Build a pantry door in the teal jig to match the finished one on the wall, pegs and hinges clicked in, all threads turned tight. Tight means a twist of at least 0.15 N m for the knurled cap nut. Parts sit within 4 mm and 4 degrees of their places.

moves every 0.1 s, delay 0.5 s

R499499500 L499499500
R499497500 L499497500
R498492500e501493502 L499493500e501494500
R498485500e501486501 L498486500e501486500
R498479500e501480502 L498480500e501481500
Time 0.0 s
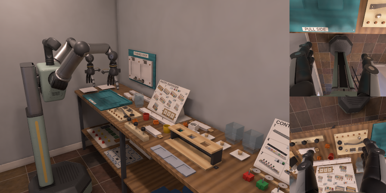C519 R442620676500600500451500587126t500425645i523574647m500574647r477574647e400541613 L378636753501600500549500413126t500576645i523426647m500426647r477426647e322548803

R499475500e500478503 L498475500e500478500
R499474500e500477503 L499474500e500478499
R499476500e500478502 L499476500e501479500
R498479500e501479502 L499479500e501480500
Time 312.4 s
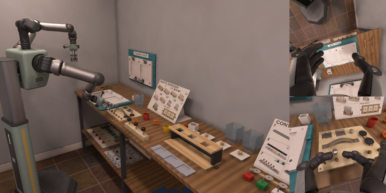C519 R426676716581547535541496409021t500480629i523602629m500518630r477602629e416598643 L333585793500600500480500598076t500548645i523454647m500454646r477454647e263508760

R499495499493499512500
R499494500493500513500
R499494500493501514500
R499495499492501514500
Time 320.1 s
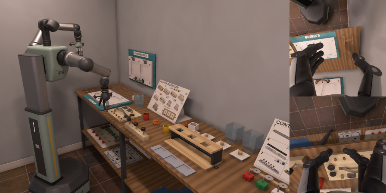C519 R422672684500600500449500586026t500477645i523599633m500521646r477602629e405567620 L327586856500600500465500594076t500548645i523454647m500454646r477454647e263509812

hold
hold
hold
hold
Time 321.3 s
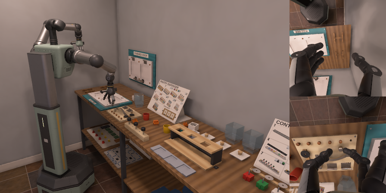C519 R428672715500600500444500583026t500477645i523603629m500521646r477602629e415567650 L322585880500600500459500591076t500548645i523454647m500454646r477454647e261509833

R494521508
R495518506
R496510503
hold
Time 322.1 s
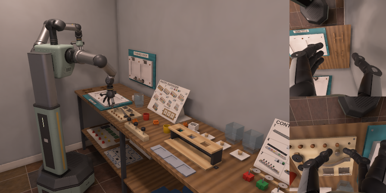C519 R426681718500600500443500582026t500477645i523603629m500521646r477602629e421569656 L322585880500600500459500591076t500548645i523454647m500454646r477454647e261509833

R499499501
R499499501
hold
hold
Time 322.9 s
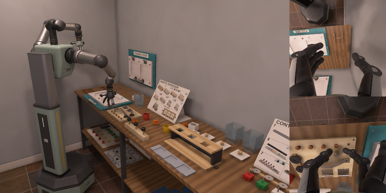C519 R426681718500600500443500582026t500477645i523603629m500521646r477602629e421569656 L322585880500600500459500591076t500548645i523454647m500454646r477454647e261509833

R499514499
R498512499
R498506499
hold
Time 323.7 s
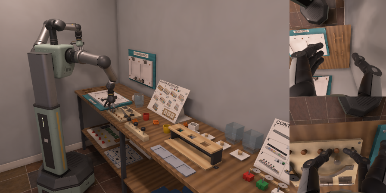C519 R427691718500600500443500582026t500477645i523603629m500521646r477602629e426571661 L322585880500600500459500591076t500548645i523454647m500454646r477454647e261508833

hold
Rt500505500m500496500
Rt500505500m500496500
Rt500505500m500496500
Rt500505500m500496500
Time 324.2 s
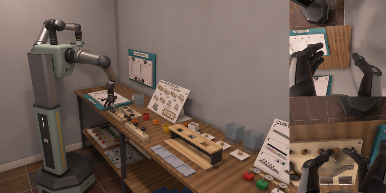C519 R427691718500600499443501582026t500477645i523603629m500521646r477602629e426571661 L322585880500600500459500591076t500548645i523454647m500454646r477454647e261508833

Rt500506500m500495500
Rt500506500
Rm500498500
Rt500504498i500499501m500495498r500499501
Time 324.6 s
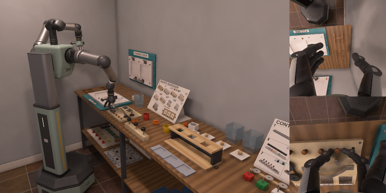C519 R427691718500600499443501582017t500481645i523603629m500516646r477602629e426571661 L322585880500600500459500591076t500548645i523454647m500454646r477454647e261508833

Rt500507496i500496503m500489495r500495504
Rt500510495i500494505m500485493r500494505
Ri500494505r500494505
Ri500494505r500494505
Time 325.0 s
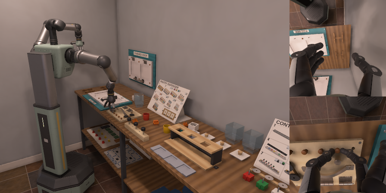C519 R427691718500600499443501582011t500484646i523603629m500513647r477602629e426571661 L322585880500600500459500591076t500548645i523454647m500454646r477454647e261508833

Rt500509497i500494505r500494505
Ri500493505r500493505
Ri500493504r500493504
R498498500i500493504r500493504
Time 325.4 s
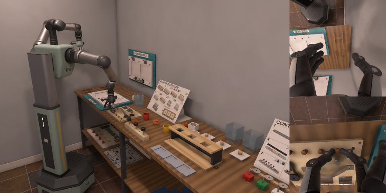C519 R427691718500600499443501582009t500485645i523600631m500512646r477599632e426571661 L322585880500600500459500591076t500548645i523454647m500454646r477454647e261509833

R499491500i500493504r500493504
R499481500t500508497i500493504m500488495r500493504
R498473501t500505498i500493504m500493497r500494503
R497470505t500504499i500497502m500494498r500498501
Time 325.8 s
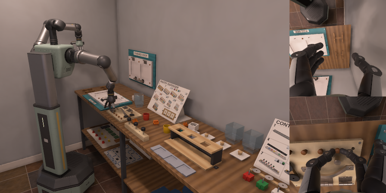C519 R427691718500600500443500582009t500485644i523593637m500512646r477592638e426571661 L322585880500600500459500591076t500548645i523454647m500454646r477454647e261508833

R497478519i500501500m500493498r500501499
R497488533t500505498i500501499m500491497
R497495545500499500500t500504498m500493497r500500499
R496498551i500501499m500494498r500501499
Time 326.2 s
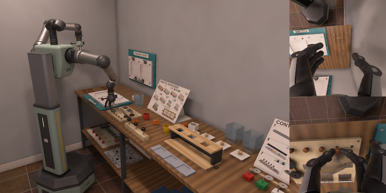C519 R427686718500600500443500582009t500485645i523583642m500512646r477583643e423569658 L322585880500600500459500591076t500548645i523454647m500454646r477454647e261508833

R495499554i500503499r500502499
R494499552t500504499i500503498r500504499
R493498551i500502499r500503499
R494498552
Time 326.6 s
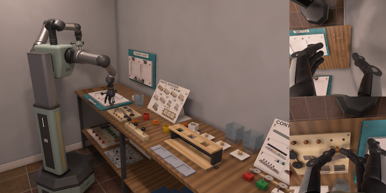C519 R426678729500600500443500582009t500485645i523582643m500512646r477582643e431570667 L322585880500600500459500591076t500548645i523454647m500454646r477454647e261509833

R495498552e514501559
R495498553
R496497553
R494498553
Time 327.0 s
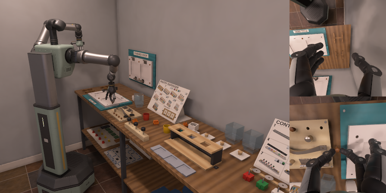C519 R425678752500600500442500582009t500485645i523584642m500512646r477585642e444573692 L322585880500600500459500591076t500548645i523454647m500454646r477454647e261508833

R494498552
R495498552e494500551
R495498553e491498550
R495498553501500500500
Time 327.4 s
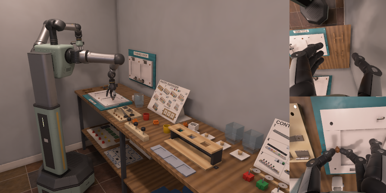C519 R423678773500600500442500582009t500485645i523585641m500512646r477585641e448574711 L322585880500600500459500591076t500548645i523454647m500454646r477454647e261508833

R495498553
R495499550
R495502545
R496504536
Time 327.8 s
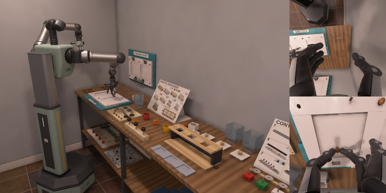C519 R422677796500600500442500582009t500485645i523585641m500512646r477585641e447574734 L322585880500600500459500591076t500548645i523454647m500454646r477454647e261508833

R498508521
R499511509
R500508501
hold
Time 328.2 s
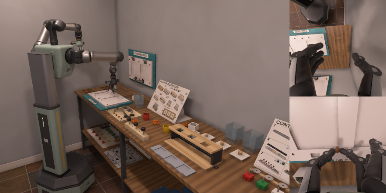C519 R420677819500600501442499582009t500485645i523585641m500512646r477585641e441575755 L322585880500600500459500591076t500548645i523454647m500454646r477454647e261509833

hold
hold
R499499500
hold
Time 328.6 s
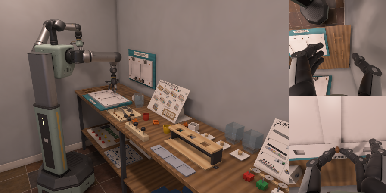C519 R419681830500600501442499582009t500485645i523585641m500512646r477585641e435578765 L322585880500600500459500591076t500548645i523454647m500454646r477454647e261509833

R501499499500501501500
R506500498501502502500
R510501498502502502500
R511501497502502502500e503499495
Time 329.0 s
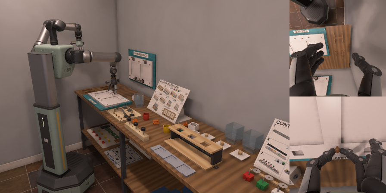C519 R419682830500600501442499582009t500485645i523585641m500512646r477585641e435578765 L322585880500600500459500591076t500548645i523454647m500454646r477454647e261509833

R508500497501501502500
R503499499
hold
hold
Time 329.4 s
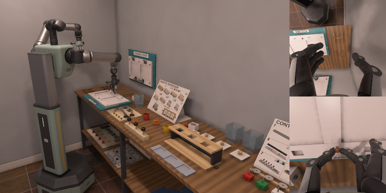C519 R421682830498600502444497583009t500485645i523585641m500512646r477585641e436579763 L322585880500600500459500591076t500548645i523454647m500454646r477454647e261509833

hold
hold
hold
R499499498
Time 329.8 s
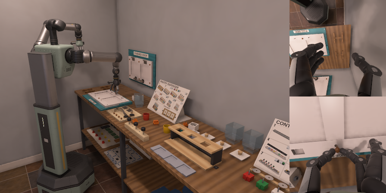C519 R424682830496600503445495583009t500485645i523585641m500512646r477585641e437578761 L322585880500600500459500591076t500548645i523454647m500454646r477454647e261508833

hold
hold
R499499499
hold
hold
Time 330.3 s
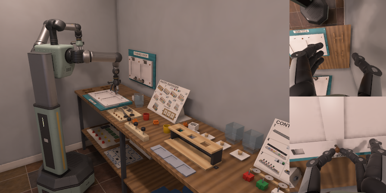C519 R424682830496600503445495583009t500485645i523585641m500512646r477585641e437578761 L322585880500600500459500591076t500548645i523454647m500454646r477454647e261508833

R500500498501501501500
R501502496502501501500
hold
R500501499
R499501500
R498502499
R499502499
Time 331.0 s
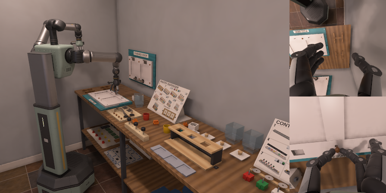C519 R424683829495600505446494584009t500485645i523585641m500512646r477585641e438578759 L322585880500600500459500591076t500548645i523454647m500454646r477454647e261508833

R499503499
hold
hold
hold
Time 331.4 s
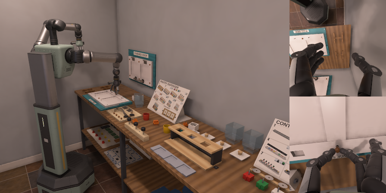C519 R424684829495600505446493584009t500485645i523585641m500512646r477585641e438579759 L322585880500600500459500591076t500548645i523454647m500454646r477454647e261508833

R499500499
R499501499
R499502499
R499502499
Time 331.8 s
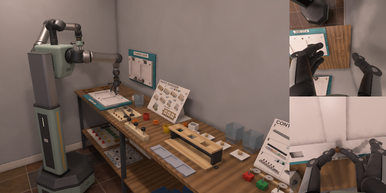C519 R424685829495600505446493584009t500485645i523585641m500512646r477585641e438579759 L322585880500600500459500591076t500548645i523454647m500454646r477454647e261508833

Rm500492496
Rt500506498i500498501m500490496r500498501
R499501499i500496502m500489496r500496502
Rt500508497i500495503m500488495r500495503
Rt500510496i500496502m500485493
R499501499t500514494i500497502m500480490r500497501
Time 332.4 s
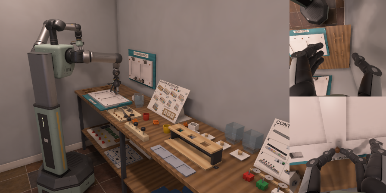C519 R424686829495600505446493584009t500485645i523585641m500512646r477585641e438580760 L322585880500600500459500591076t500548645i523454647m500454646r477454647e261508833

R499502499i500497501m500479490
R499503499r500498500
Rr500499501
hold
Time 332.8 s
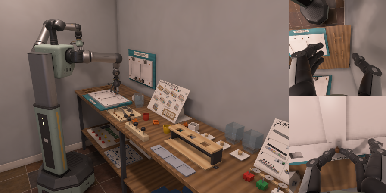C519 R424686829495600505446493584009t500485645i523582643m500511646r477582643e438580760 L322585880500600500459500591076t500548645i523454647m500454646r477454647e261508833

hold
R499501499
hold
Rt500510496m500484493
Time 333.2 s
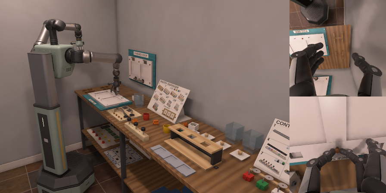C519 R424686829495600505446493584007t500486644i523578645m500511645r477579644e438580760 L322585880500600500459500591076t500548645i523454647m500454646r477454647e261508833

Rt500504499m500494498
R499500499t500499500m500501500
hold
Rt500499500
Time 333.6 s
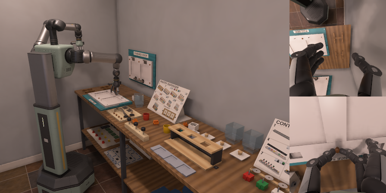C519 R424686829495600505446493584007t500486644i523578645m500511645r477579645e437580760 L322585880500600500459500591076t500548645i523454647m500454646r477454647e261508833

Rt500499500m500500499
Rt500496500m500502500
Rt500495500m500503500
Rt500495500m500503500
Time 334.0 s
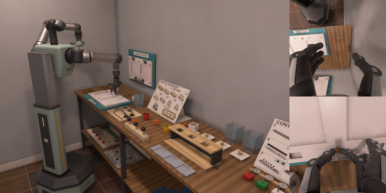C519 R424686829495600505446493584009t500485645i523578645m500512646r477578645e437580760 L322585880500600500459500591076t500548645i523454647m500454646r477454647e261508833

Rt500495501m500501500
R499499499
R498495499499500499500t500496501
R498491498497500497500
R497489499497500496500t500499500i500509495m500501500r500509495
R497490500497500497500t500501500i500516491m500502501r500514492
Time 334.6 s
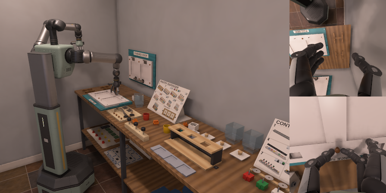C519 R424687829495600505446493584016t500482644i523578645m500516646r477578645e437580760 L322585880500600500459500591076t500548645i523454647m500454646r477454647e261508833

R498493500498500498500i500517490r500514492
Ri500512492m500502501r500513491
Ri500509493r500511492
Ri500507494r500509493
